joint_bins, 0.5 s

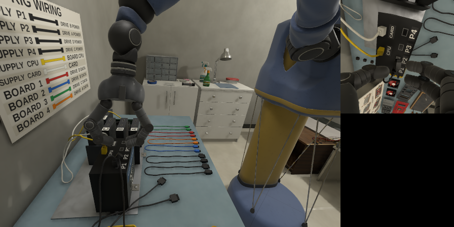R joints 132 38 108 89 53 19 37, 450 -995 985, 28 -5 -96, -18 98 -10, 29, tips 0 -27 158, 15 25 160, -15 25 160. Torso joints 684. Base. Camera 787 -902 1231, -91 9 -41, 7 100 7

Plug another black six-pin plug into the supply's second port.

120 132 137 125 124 123 129 46 128 129 128 128 128 128 128 127 128 128 128 128 128
